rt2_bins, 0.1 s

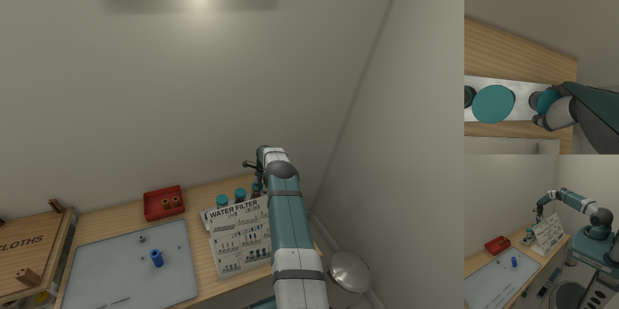R 653 -197 126, -52 30 -80, 70 -40 -60, 69, tips 17 43 124, 24 125 114, 4 129 120. Base. Camera 22 146 940, 74 -25 -62, -32 -95 0

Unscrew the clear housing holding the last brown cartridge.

0 128 122 128 128 128 173 110 128 128 128 128 128 128 128 128 128 128 128 128
